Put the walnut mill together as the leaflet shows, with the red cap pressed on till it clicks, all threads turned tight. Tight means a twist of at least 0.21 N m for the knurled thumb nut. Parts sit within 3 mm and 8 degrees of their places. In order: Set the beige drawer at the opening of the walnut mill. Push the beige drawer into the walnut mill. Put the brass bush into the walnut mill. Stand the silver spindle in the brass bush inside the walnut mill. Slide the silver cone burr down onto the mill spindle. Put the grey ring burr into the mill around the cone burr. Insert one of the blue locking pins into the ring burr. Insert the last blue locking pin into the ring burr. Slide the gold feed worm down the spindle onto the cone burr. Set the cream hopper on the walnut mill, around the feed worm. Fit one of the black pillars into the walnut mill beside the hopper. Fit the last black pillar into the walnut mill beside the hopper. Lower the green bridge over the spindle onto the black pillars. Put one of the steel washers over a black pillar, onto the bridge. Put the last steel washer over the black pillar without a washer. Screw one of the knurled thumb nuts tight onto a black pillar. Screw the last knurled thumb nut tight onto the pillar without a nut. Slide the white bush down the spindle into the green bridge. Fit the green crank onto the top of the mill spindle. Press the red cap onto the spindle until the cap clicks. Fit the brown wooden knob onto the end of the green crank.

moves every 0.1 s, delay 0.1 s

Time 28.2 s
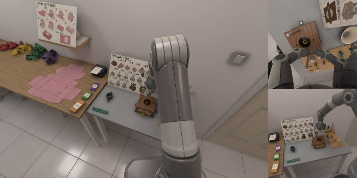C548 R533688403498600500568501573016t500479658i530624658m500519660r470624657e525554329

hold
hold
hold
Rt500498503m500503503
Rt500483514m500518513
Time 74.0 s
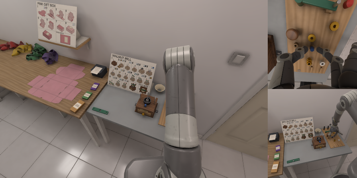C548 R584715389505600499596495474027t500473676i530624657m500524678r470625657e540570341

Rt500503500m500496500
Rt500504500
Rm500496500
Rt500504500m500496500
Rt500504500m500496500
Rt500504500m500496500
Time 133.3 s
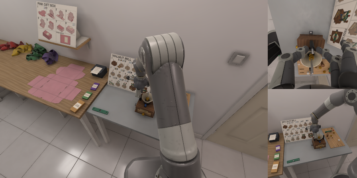C548 R512682402502600506538493592024t500475676i530602673m500523678r470602673e518550322

R465478505i500513490r500513491
R463489504499499500500i500512491r500512491
R467500502
R477508502r500504496
R486509501i500501499
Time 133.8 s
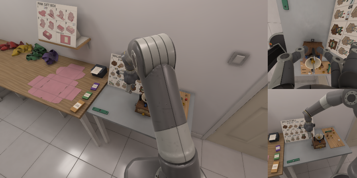C548 R495674405502600505538495592027t500474676i530624658m500525678r470622659e512550321

R494506500
hold
R500500500i500502498
hold
Rt500499500
Rt500490504m500509503
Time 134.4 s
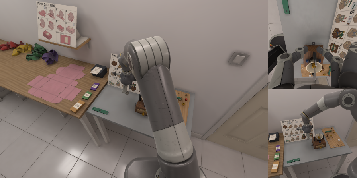C548 R491677405502600505538495592027t500474676i530623659m500525678r470624657e509552322

Rt500470507m500531506
Rt500448504m500549503
Rt500444497m500550498
Rt500461494m500539494
Rt500479494
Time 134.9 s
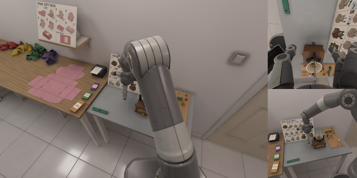C548 R491677405502600505538495592130t500423681i530623659m500576682r470624657e510552322

Rt500488495
hold
R500498499t500501498i500502498m500496499
R497489496t500511500m500488500
R494478492499500500500t500512500
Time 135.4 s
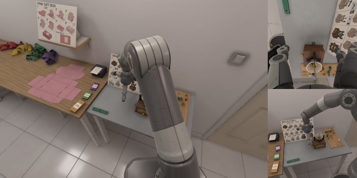C548 R491676404502600505538495592152t500410676i530623659m500587679r470624657e510552322

R490466487t500511500m500489500
R488459484t500508499m500490499
R486455483t500507499m500490499
R486453483499499500500t500506500m500490500
R486453483t500507500m500488500
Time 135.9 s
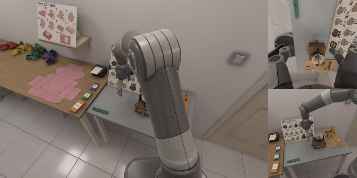C548 R484655397502600505537495593120t500425676i530622659m500569678r470624657e511543311

R485453483t500507500m500488500
R481455483499500500500t500508500m500489500
R475462484t500509500m500488500
R464483490498500500500t500509500m500488498
R456506496t500509500m500488493
